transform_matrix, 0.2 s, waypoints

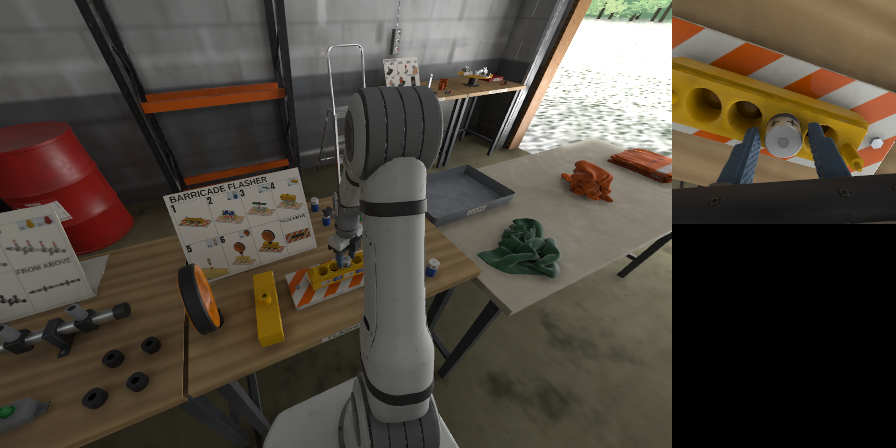R 480 -113 941, -1 0 -100, 41 -91 0, 45. Base. Camera 2 118 1559, 69 -29 -66, -38 -92 0
matrix: 0.913 0.408 -0.011 0.480 0.408 -0.913 -0.001 -0.113 -0.011 -0.004 -1.000 0.941; gripper: 0.045
base: 0.000 0.000 0.000

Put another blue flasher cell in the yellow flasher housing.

matrix: 0.916 0.400 -0.010 0.499 0.400 -0.916 -0.001 -0.121 -0.009 -0.003 -1.000 0.971; gripper: 0.049
